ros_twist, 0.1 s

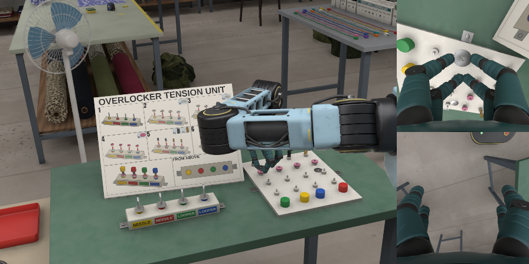R 361 -308 279, 0 0 -100, 0 100 0, 112, tips 19 -66 131, 19 66 131, -19 66 131, -19 -66 131. L 436 366 79, 0 0 -100, 85 53 0, 21, tips 19 18 131, 19 -20 131, -19 -5 131, -19 7 131. Base. Camera -801 492 770, 90 5 -42, 3 -100 -5

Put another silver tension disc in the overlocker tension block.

right_twist: {linear: {x: 0.000, y: 0.000, z: 0.000}, angular: {x: 0.00, y: 0.00, z: 0.00}}
right_gripper: {position: 0.112}
right_thumb: {thumb_x: 0.000, thumb_y: 0.000, thumb_z: 0.000}
right_index: {index_x: 0.000, index_y: 0.000, index_z: 0.000}
right_middle: {middle_x: 0.000, middle_y: 0.000, middle_z: 0.000}
right_ring: {ring_x: 0.000, ring_y: 0.000, ring_z: 0.000}
left_twist: {linear: {x: -0.097, y: 0.178, z: 0.063}, angular: {x: 0.00, y: -0.02, z: -0.31}}
left_gripper: {position: 0.006}
left_thumb: {thumb_x: 0.000, thumb_y: 0.000, thumb_z: 0.000}
left_index: {index_x: 0.000, index_y: 0.000, index_z: 0.000}
left_middle: {middle_x: 0.000, middle_y: 0.000, middle_z: 0.000}
left_ring: {ring_x: 0.000, ring_y: 0.000, ring_z: 0.000}
cmd_vel: {linear: {x: 0.000, y: 0.000}, angular: {z: 0.00}}
